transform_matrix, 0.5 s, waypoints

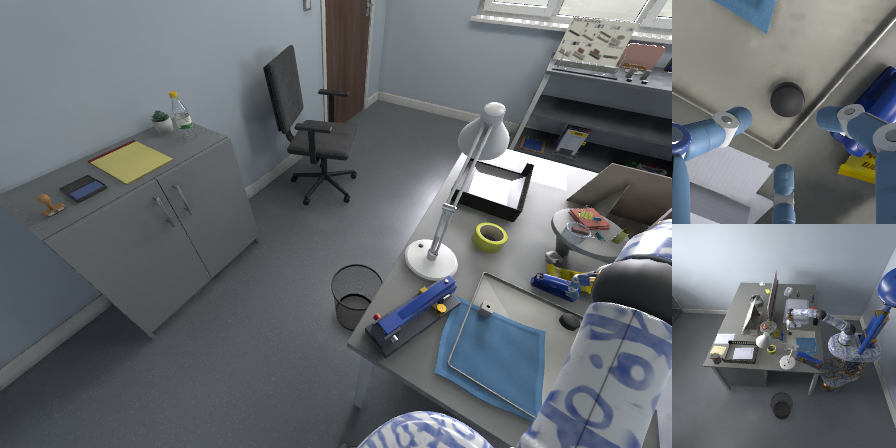R 644 -169 107, -1 -1 -100, 100 4 -1, 58, tips 0 -37 146, 32 18 146, -32 18 147. Base. Head 31 46. Camera 9 193 764, 59 36 -72, 52 -85 0
matrix: -0.041 0.999 -0.013 0.644 0.999 0.041 -0.010 -0.169 -0.010 -0.013 -1.000 0.107; gripper: 0.058; thumb: 0.000 -0.037 0.146; index: 0.032 0.018 0.146; middle: -0.032 0.018 0.147
base: 0.000 0.000 0.000
head: 0.550 0.799

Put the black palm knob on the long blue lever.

matrix: -0.040 0.999 -0.009 0.649 0.999 0.040 -0.011 -0.169 -0.011 -0.009 -1.000 0.024; index: 0.032 0.019 0.146
